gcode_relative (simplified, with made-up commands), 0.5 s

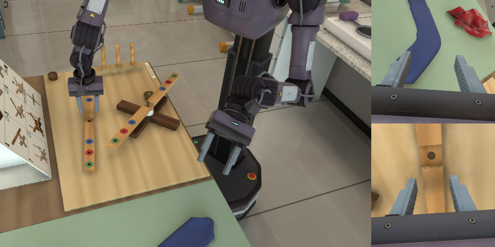R 583 -241 867, 0 0 -100, 77 -64 0, 44. L 638 306 1042, 81 16 -57, 41 -84 34, 60. Base. Camera 1167 566 1674, -62 -42 -66, -62 78 9

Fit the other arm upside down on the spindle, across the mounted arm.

T1 G91 G1 X-0.1 Y-0.4 Z-20.7 A0.1 B-0.3 C0.0 S4.2
